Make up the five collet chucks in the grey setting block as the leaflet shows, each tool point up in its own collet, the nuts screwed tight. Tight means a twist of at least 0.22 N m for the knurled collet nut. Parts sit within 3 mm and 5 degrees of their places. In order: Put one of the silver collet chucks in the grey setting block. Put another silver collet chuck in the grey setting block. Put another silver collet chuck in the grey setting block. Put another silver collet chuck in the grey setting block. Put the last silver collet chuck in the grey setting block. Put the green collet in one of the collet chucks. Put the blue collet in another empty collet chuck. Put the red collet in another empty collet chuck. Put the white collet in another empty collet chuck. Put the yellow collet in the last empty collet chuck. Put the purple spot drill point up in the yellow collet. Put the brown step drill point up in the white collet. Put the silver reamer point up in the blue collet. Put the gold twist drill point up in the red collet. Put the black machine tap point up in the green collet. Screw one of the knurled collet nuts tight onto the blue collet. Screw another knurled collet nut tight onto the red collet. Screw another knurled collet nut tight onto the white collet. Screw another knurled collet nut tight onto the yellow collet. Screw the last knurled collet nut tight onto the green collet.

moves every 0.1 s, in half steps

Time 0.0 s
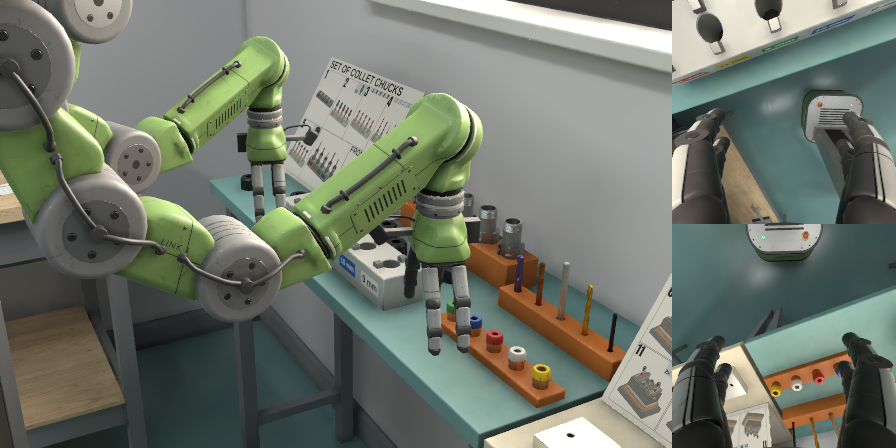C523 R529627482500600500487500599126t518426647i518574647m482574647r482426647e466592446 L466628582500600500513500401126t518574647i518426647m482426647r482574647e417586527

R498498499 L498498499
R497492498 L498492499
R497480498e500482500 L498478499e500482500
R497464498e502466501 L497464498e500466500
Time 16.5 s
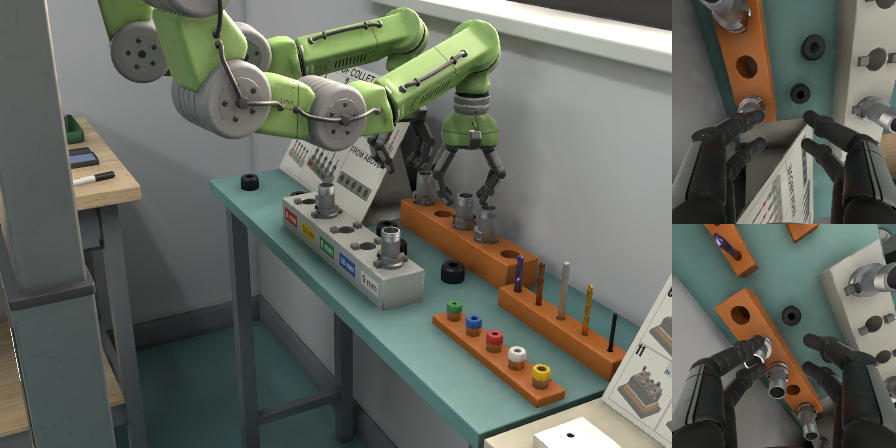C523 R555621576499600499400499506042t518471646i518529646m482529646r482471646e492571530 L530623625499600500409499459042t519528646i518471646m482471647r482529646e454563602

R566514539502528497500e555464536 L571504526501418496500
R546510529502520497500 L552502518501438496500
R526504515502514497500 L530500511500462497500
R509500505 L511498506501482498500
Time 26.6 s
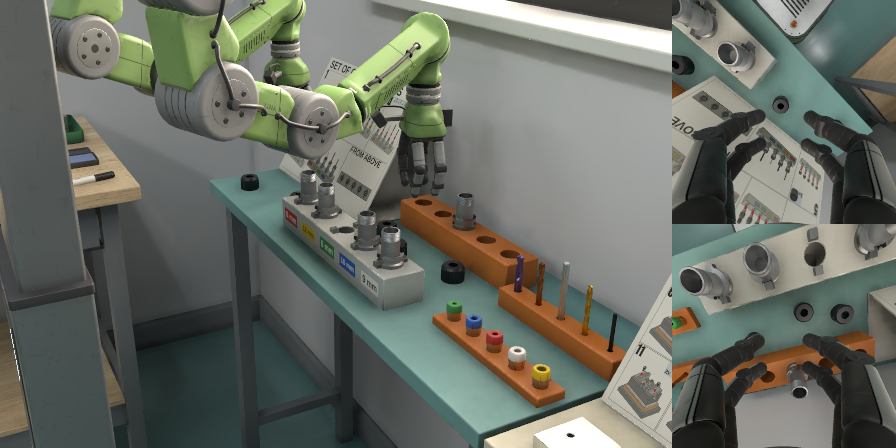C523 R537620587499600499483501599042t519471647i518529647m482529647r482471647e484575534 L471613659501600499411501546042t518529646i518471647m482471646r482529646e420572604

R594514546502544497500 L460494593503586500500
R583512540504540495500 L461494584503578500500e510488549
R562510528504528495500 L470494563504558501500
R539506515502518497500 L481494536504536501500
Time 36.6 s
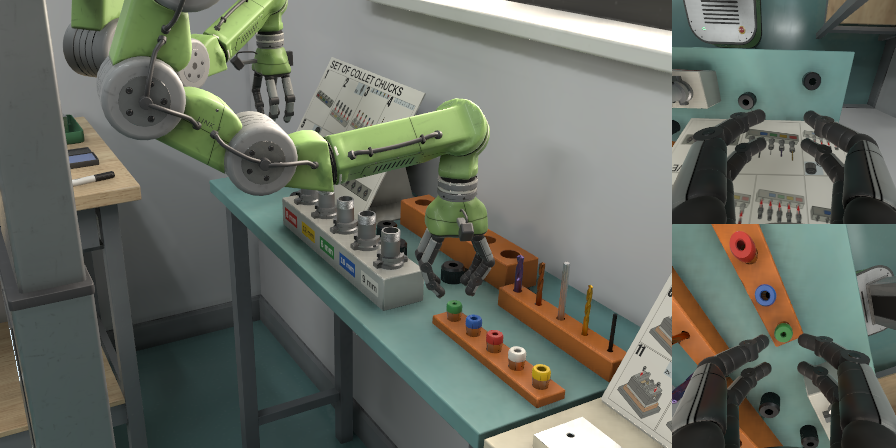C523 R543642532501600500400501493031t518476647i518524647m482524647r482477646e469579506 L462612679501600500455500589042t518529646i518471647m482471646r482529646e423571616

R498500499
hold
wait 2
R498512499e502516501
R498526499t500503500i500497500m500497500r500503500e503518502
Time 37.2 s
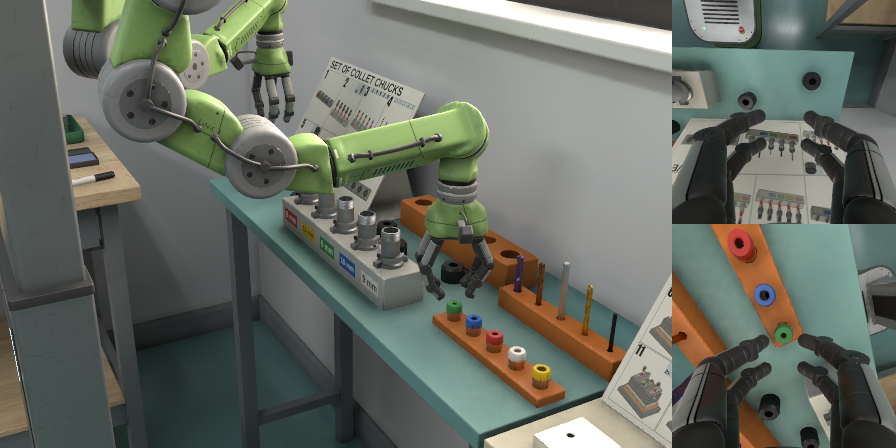C523 R542644532500600500400500493031t518476647i518524647m482524647r482477646e469580507 L462613679501600500455500589042t518529646i518471647m482471646r482529646e423571616

R498532499t500505500i500495500m500495500r500505500
R500526500t500505500i500495500
R498518499t500505500i500495500m500495500r500505500
Rt500505500i500495500m500495500r500505500
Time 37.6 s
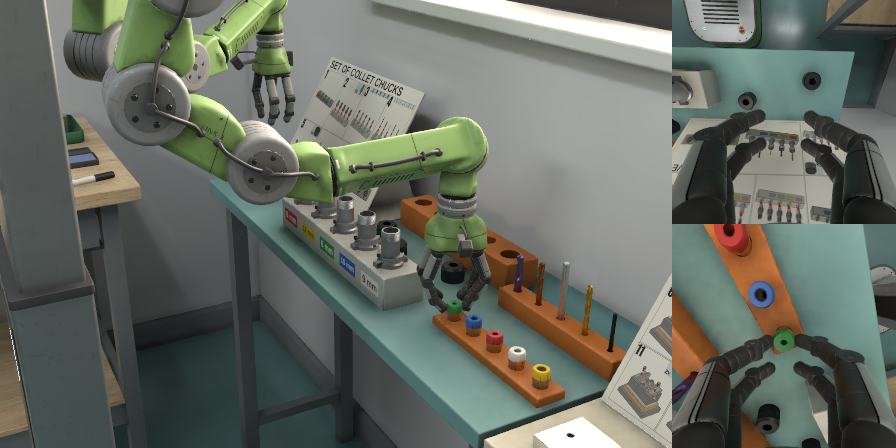C523 R543649532500600500400500493021t518482647i518519647m482518647r482482647e469582507 L462612679501600500455500589042t518529646i518471647m482471646r482529646e423571616

Rt500501500i500499500m500495500r500505500
Rm500495500r500505500
Rm500495500r500505500
Rm500495500r500505500
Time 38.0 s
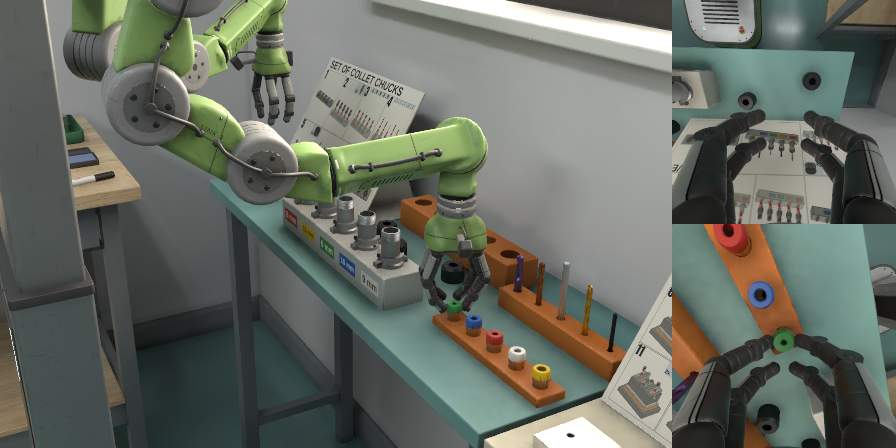C523 R543649532501600500400501493021t518482647i518519647m482512647r482488647e469582507 L462612679501600500455500589042t518529646i518471647m482471646r482529646e423571616

Rm500495500r500505500
Rm500495500r500505500
Rm500495500r500505500
Rt500502499i500497499m500499499r500501499
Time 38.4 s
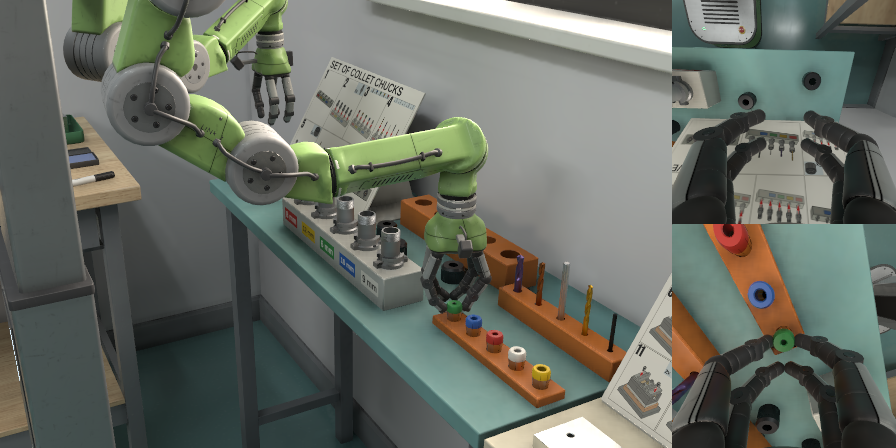C523 R543649532501600500400501493021t518482647i518519647m482507647r482493647e469582507 L462612679501600500455500589042t518529646i518471647m482471646r482529646e423571616

Rt500508497i500490496m500493496r500507496
Rt500513495i500483493m500486492r500514492
Rt500515494i500479491m500482490r500518490
Rm500483491r500517491
Ri500480492
hold
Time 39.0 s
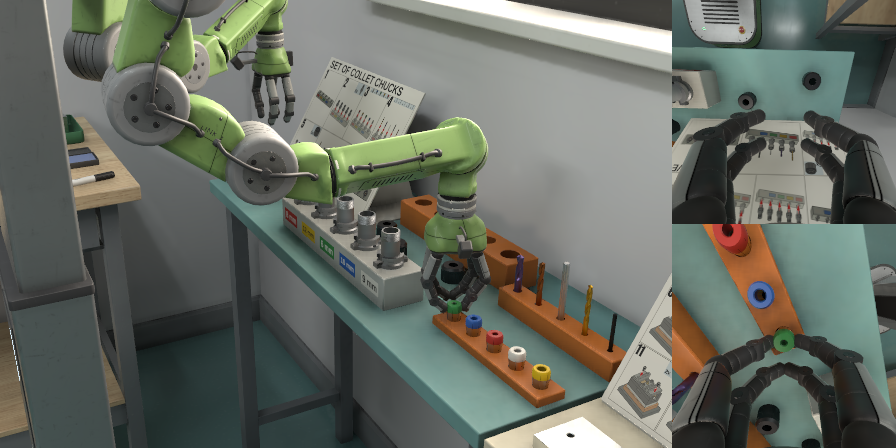C523 R542649532500600500400500493017t518484646i518517646m482505645r482495645e469582507 L462612679501600500455500589042t518529646i518471647m482471646r482529646e423571616

R498496499r500516492
R498480499
R497460500
R495428509
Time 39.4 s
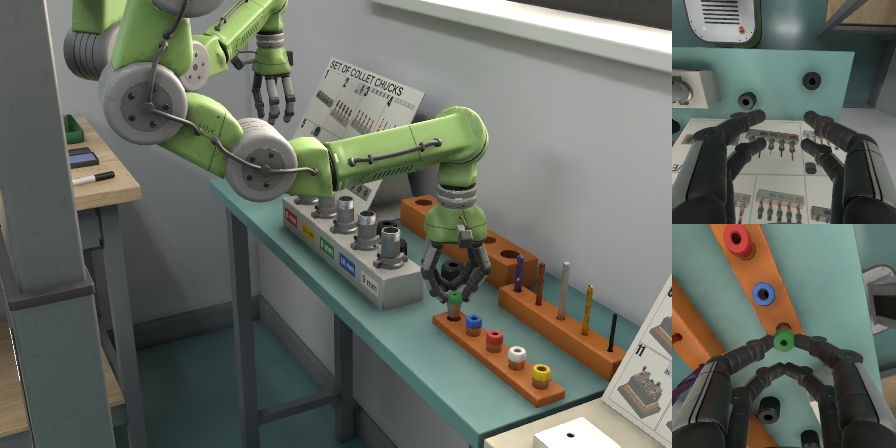C523 R542643533501600500400501493017t518484646i518517646m482505645r482495645e469581507 L462612679501600500455500589042t518529646i518471647m482471646r482529646e423571616

R489406527
R481408559
R471426592
R466446611
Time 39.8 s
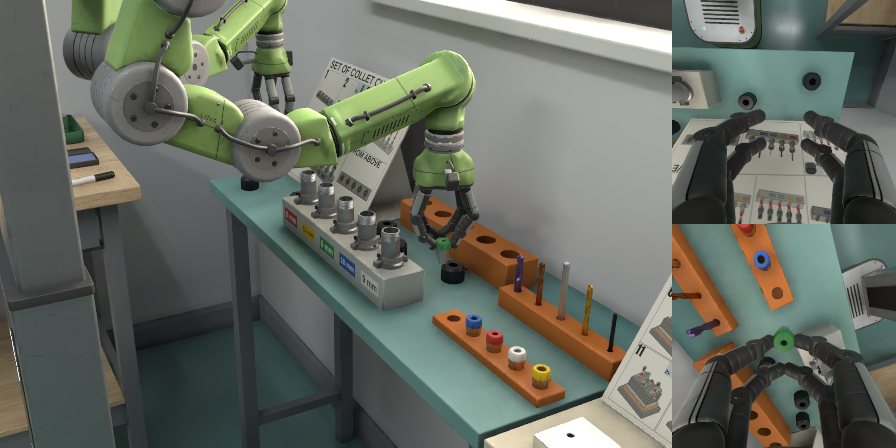C523 R539627544501600500400501493017t518484646i518517646m482505645r482495645e470575510 L462612679501600500455500589042t518529646i518471647m482471646r482529646e423571616

R461462617
R452468618
R442468612
R425468601
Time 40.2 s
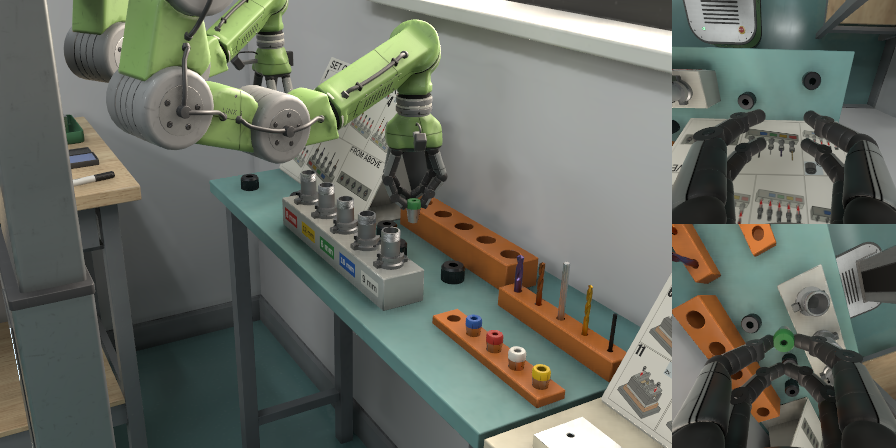C523 R527619572501600499400501493017t518484646i518517646m482505645r482495645e472572519 L462612679501600500455500589042t518529646i518471647m482471646r482529646e423571616

R412468591
R406468584
R404472579e481482534 Le502502501
R415486568
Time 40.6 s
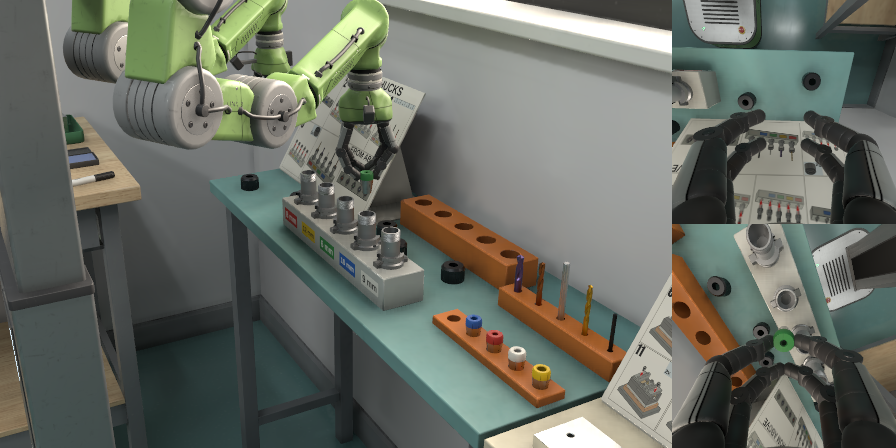C523 R507613590501600499400501493017t518484646i518517646m482505645r482495645e468570526 L462612679501600500455500589042t518529646i518471647m482471646r482529646e423571616

R434502555
R460520532
R483530512
R494520501
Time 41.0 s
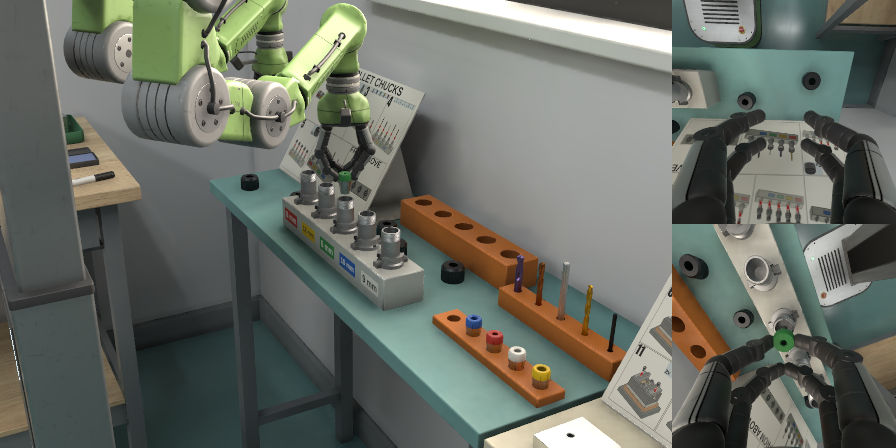C523 R500618597501600499400501493017t518484646i518517646m482505645r482495645e465571530 L462612679501600500455500589042t518529646i518471647m482471646r482529646e423571616

R498506496
hold
hold
hold
